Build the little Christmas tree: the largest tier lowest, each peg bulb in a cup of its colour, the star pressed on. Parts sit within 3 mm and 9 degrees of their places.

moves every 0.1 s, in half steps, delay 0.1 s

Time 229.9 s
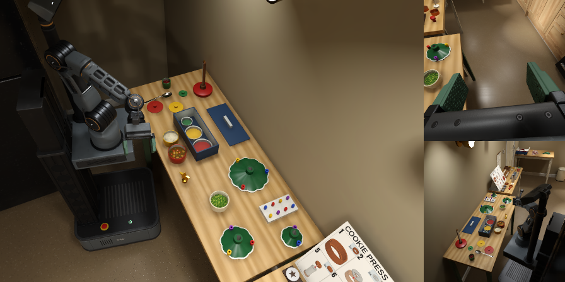C552 R441762439519542411406481471094e360713518

hold
R508502502500496500500
R518506508502488502466
R530510514504480504500
R540510516506474506500
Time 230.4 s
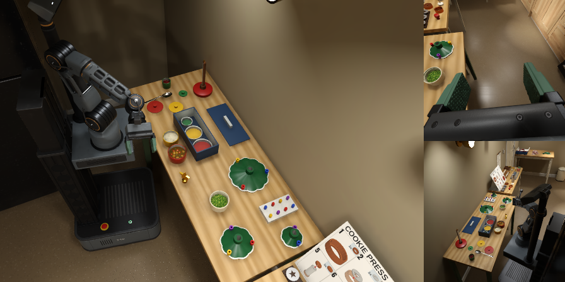C552 R444763440523543413408481466081e360713518

R546512520506470506500
R550514522504466506500
R548514524504466504500
R546514524504468504500
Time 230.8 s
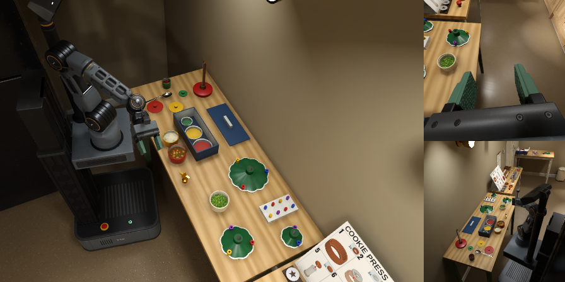C552 R453766444539547421418478446060e361712517

R540512522504472504500
R534510520504476504500
R522506512502484502500
hold
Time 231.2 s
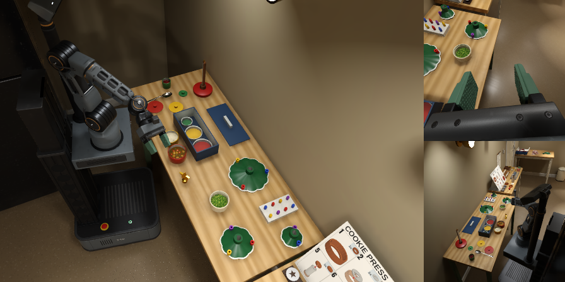C552 R461768449552551431430478432060e364711516

R502500500
hold
hold
B497500504
B488500514
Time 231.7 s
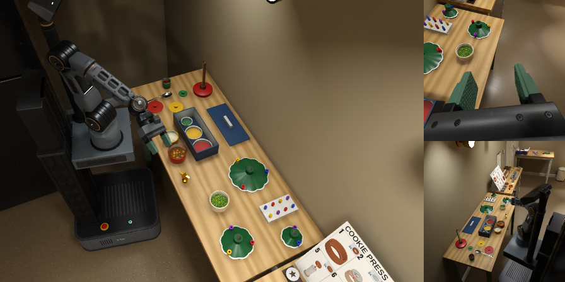C552 R462768449553551432432478431060e364711516

B476499529
R496498500 B464499545
R498498502 B455498557
B447497566
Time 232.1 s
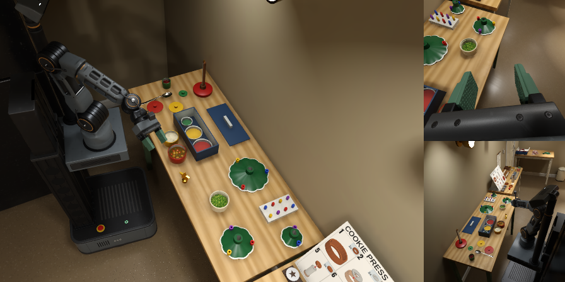C552 R456768455559551437438478425060e355711513

B441496574
B438496576
B437495576
B438495575
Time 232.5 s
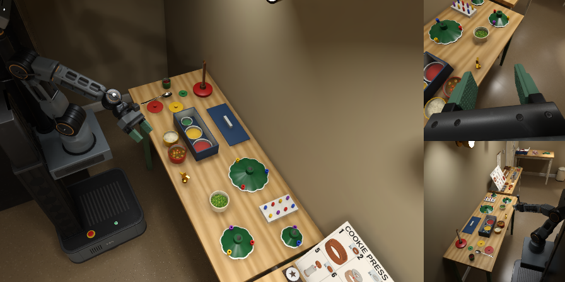C552 R441768466571551451455478413060e331711502

R500500500 B442496570
B448497560
B457498551
B468498539
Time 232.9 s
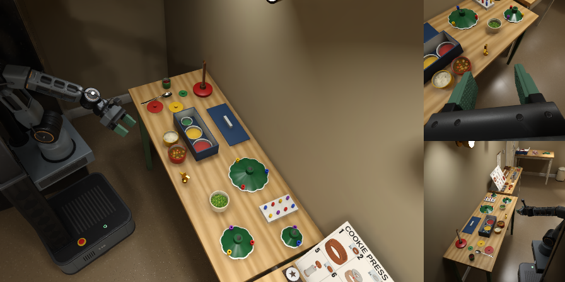C552 R424768473579551465473478406060e309711486

R503502499 B479499525
hold
B498499497
R502500501 B501499488
